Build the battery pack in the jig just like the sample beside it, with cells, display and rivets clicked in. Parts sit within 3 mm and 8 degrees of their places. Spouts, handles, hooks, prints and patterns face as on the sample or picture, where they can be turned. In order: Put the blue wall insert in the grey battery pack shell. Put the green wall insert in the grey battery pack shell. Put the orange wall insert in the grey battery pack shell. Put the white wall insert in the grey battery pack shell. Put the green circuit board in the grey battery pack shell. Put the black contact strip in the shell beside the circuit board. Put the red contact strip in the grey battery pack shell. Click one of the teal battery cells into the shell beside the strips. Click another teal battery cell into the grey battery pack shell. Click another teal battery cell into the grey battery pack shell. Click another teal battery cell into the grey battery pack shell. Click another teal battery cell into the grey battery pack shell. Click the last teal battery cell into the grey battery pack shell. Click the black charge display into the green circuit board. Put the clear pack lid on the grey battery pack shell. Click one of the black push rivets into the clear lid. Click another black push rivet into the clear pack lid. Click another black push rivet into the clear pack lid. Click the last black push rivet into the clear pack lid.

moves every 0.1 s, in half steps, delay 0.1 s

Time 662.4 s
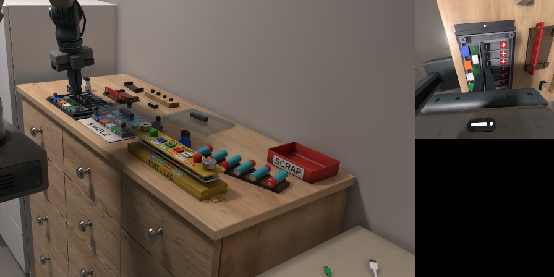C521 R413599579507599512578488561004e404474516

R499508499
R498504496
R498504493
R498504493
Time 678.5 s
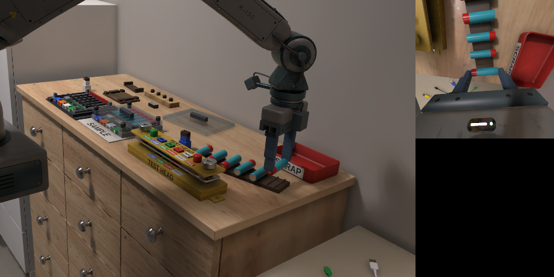C521 R544595467501600500562500578063e467496456

R432490565500548500500
R418496577500558500500
R413500583500562500500
R413500583499564501500
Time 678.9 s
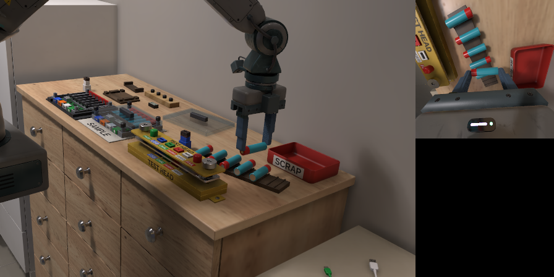C521 R531592480501600500585499553063e458485465

R411500582500566503500e449464564
R410498583501566501500
R411498585500564500500
R413500583500564500500
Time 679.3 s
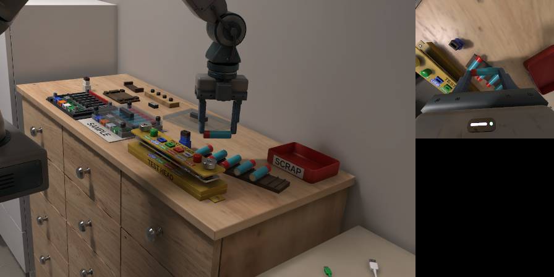C521 R512592499501600500600499506063e446477478

R413500583500564500500
R410500583500564503500
R410498583501564501500
R413500583500564500500
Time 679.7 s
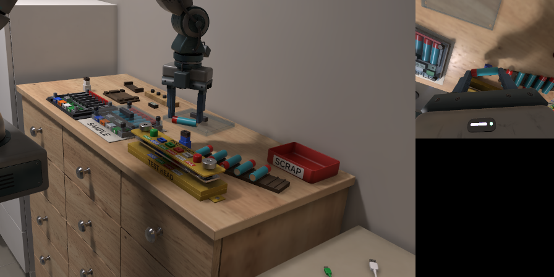C521 R492592517501600500591499460063e435472490

R413500583500564500500
R411500585501566501500
R413500583501566501500
R411500582499564501500
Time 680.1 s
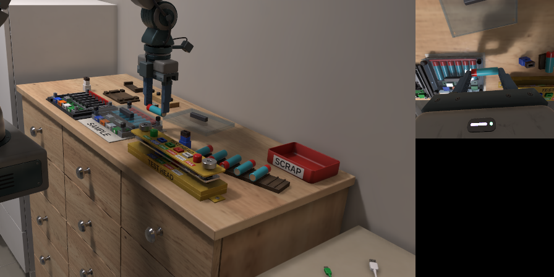C521 R474592536501600501562500421063e423470500

R410500583499564501500
R411500585500564500500
R413498583501564501500
R411498582501566501500
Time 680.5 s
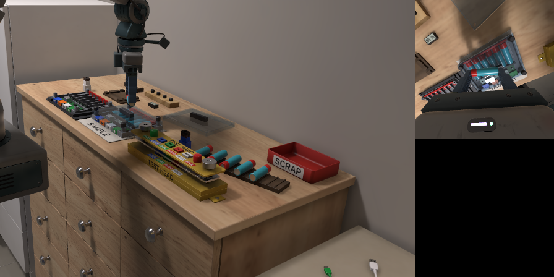C521 R454592554501600500518500402063e410471509

R411500582500566500500
R413500583500564500500e430522545
R413500583500564500500e429526544
R414500582500564500500
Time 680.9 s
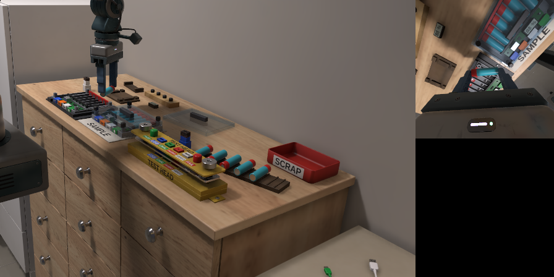C521 R435592572500600500470500405063e397475519

R419506576501560499500
R429512568503552500500
R444518551501540501500
R461522538500530500500
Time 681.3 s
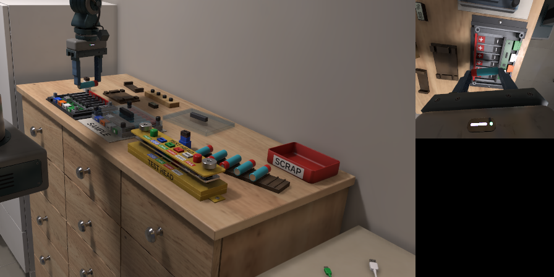C521 R418593589500600501432501426063e383482527

R479520521500518500500
R489512509500508500500
R497504503
hold
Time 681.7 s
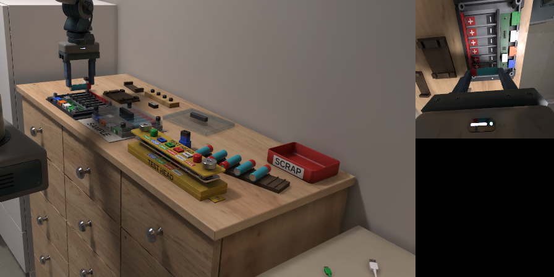C521 R412597595500600500422501438063e379487531

R500500500
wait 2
R501504499
R501510499
R500516500
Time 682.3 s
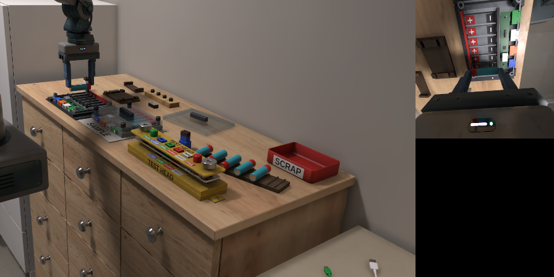C521 R412598595500600500422501438063e379487531

R500520500
R501518499
R501512499
R500506500
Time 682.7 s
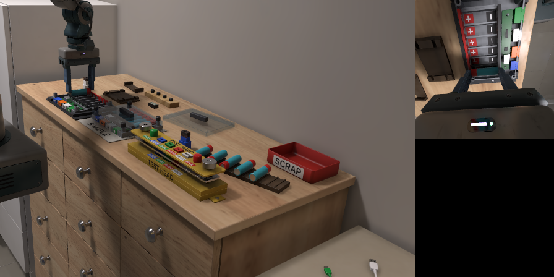C521 R412602595500600500422501438063e379489533

R500504500
hold
R500500500500502500510
R500498500500502500507
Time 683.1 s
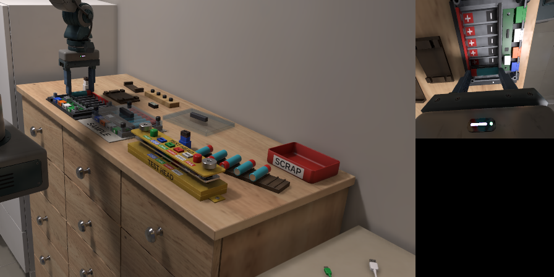C521 R412603595500600500422500438063e380489533

R500500500500500500500
hold
R500500500500500500468
R500496500
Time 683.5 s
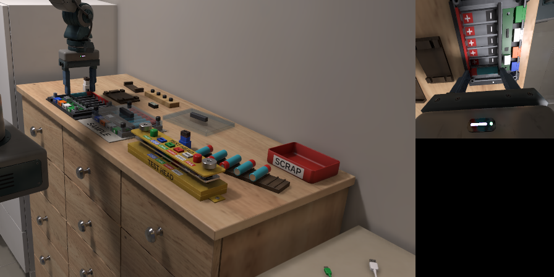C521 R412603595500600500421500438070e379489534

hold
R501500499
R501504499
R500512500
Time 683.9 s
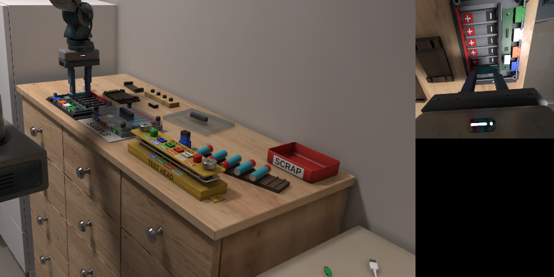C521 R412602595500600500421501438038e379489533

R500516500
R500520500
R500524500
hold
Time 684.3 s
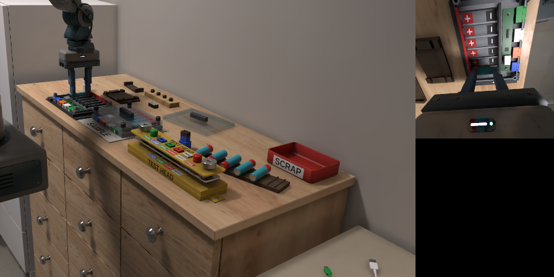C521 R412603595500600501421501438038e380489534

hold
R500514500
R500500500
R501470499
R504440496500500500540
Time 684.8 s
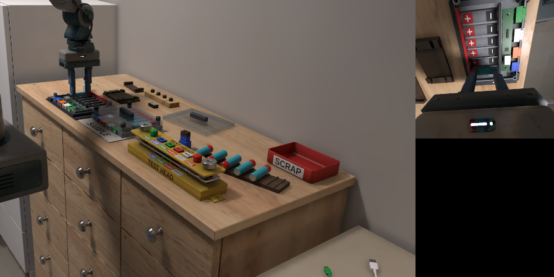C521 R412603595500600500421500438038e380489534

R517438481500498500540
R535458467500498500526
R558480447500496500500
R575492428500496500500
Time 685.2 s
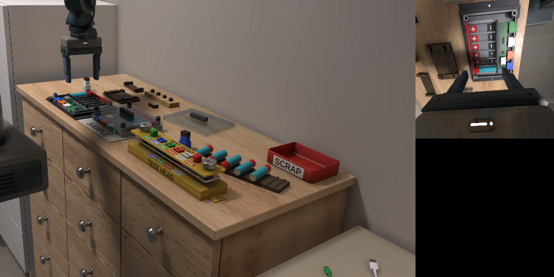C521 R416592591500600500422501437079e381483527

R584498417500496500500
R587500417500494500500
R587500417500494500500
R589500415500494500500
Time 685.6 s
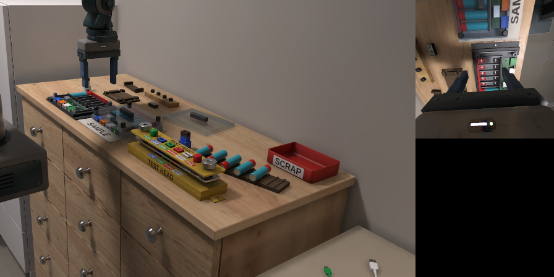C521 R433591574500600501424501435079e390476521

R589500415
R589500415499496499500
R587500417499494499500
R587500417500494500500
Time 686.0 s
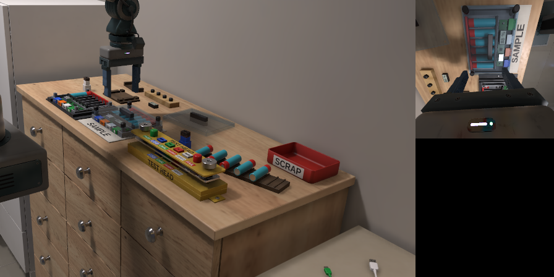C521 R452591556501600501427501432079e401473514

R589500415500496500500
R589500415500496500500
R587500417500494500500
R589502415499494499500
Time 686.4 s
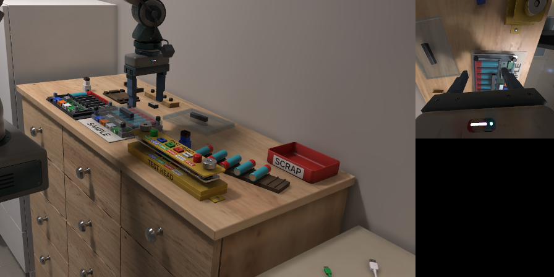C521 R471591537500600501430501429079e413472509

R589502415499494499500
R587502417
R587506417500496500500
R590508417500494500500
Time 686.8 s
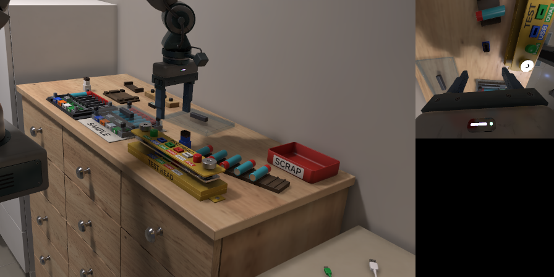C521 R490591518501600500433501426079e426474504

R590508417500494500500e563528481
R589508415499496499500
R587508417499496499500
R587510417500494500500
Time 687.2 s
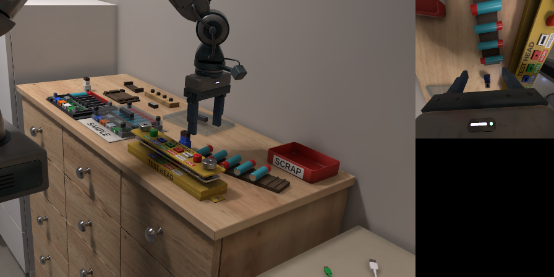C521 R509593500500600500436500423079e440480499

R586510418500494500500
R582508420500496500500
R571508432500496497500
R558508444500496497500
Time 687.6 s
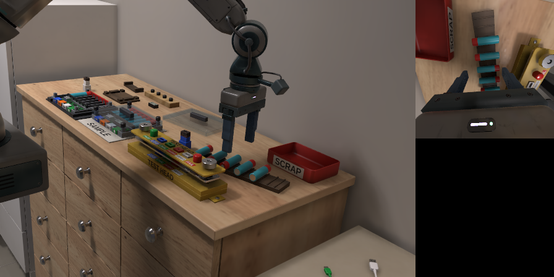C521 R527595482500600500439500421079e454488491

R540506461
R526504477
R512502489500500500500
hold
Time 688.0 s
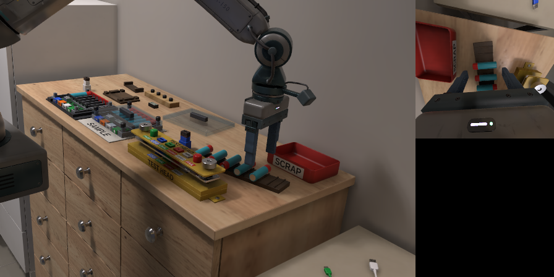C521 R537597472501600500440500420079e461494486

hold
hold
R500506500
R500516500
R500526500
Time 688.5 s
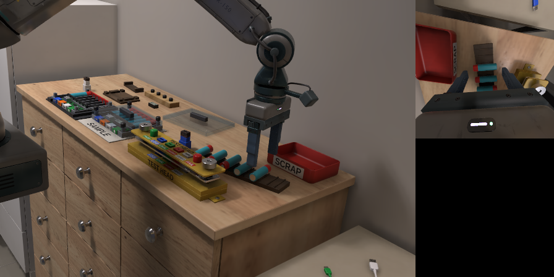C521 R537597472501600500440500420079e462494485

R500530500
R499524501
R500514500
hold
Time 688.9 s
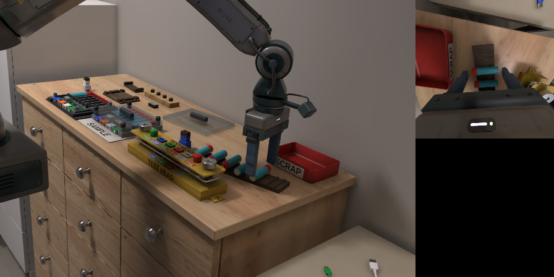C521 R537603472501600500440500420079e463497486

R499502499500498500460
R500500500500498500460
R500498500500500500460
R500500500500500500490
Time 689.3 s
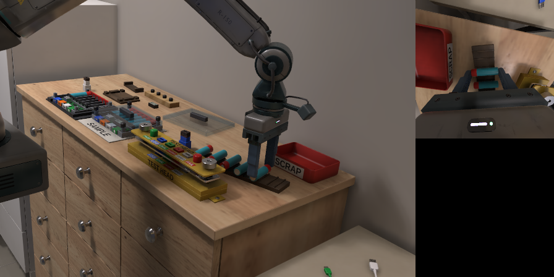C521 R537603472501600500441500419063e464497485

R500498500500500500490
R500488500500500500490
R499476501
R493458505
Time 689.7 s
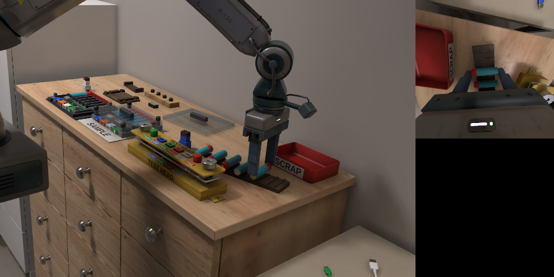C521 R537602472501600500441500419063e463497485

R488446511500502500500
R470456527
R452476545500502500500
R432490565500504500500
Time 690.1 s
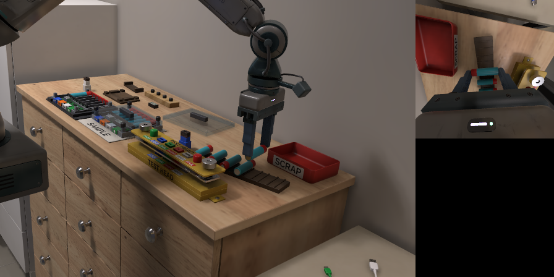C521 R533593476501600500440501420063e458491487

R420496578500506500500
R413500583499506501500
R411500585499506501500
R411500585501506501500
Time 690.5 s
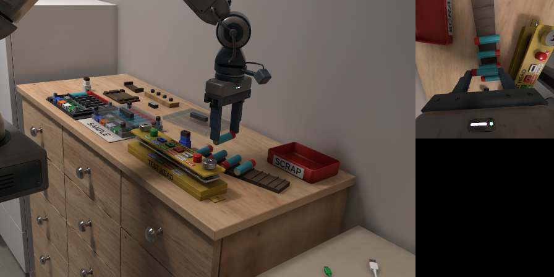C521 R516592493501600499437500423063e446482494

R410498583501504501500
R411500582500504500500
R413500583500506500500e437482535
R413500583500506500500
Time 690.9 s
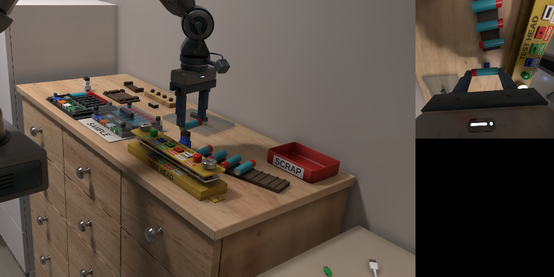C521 R496592512501600500434501425063e432476501

R411500585501506501500
R411500582501506501500
R411500582499506501500
R411498585500504500500
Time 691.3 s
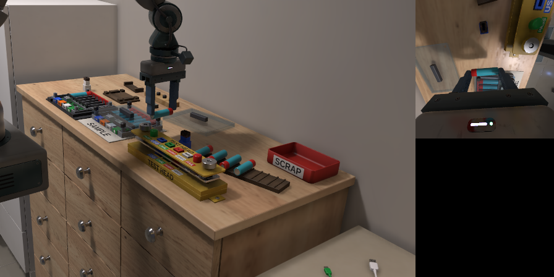C521 R477592530501600500430501428063e419473507

R411500585500504500500
R413500583500506500500
R413500583501506501500
R411500585501506501500
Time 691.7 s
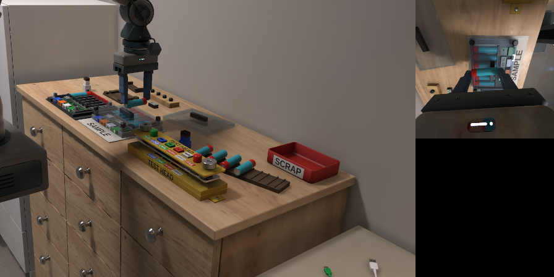C521 R458592549501600500427501431063e406472513

R413498583
R413498583500504500500
R411500582500506500500
R413500583500506500500
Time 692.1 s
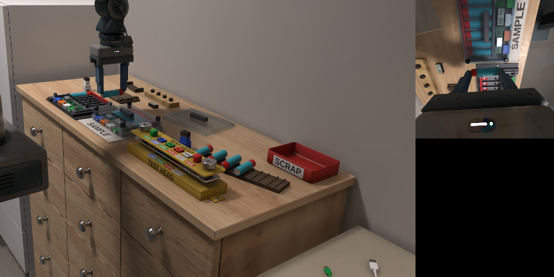C521 R439592567501600500425501434063e395474518

R415502580501506501500
R424508574501504501500
R433514563500504500500
R449520548
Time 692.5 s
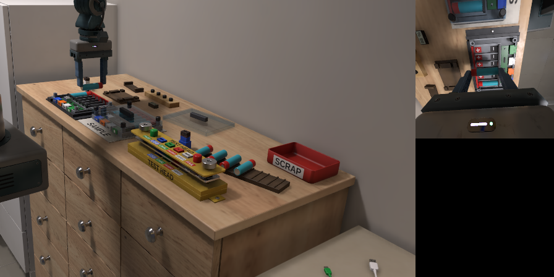C521 R422593584500600500422500437063e386479524

R465522530
R484518515
R495510506
R499504501
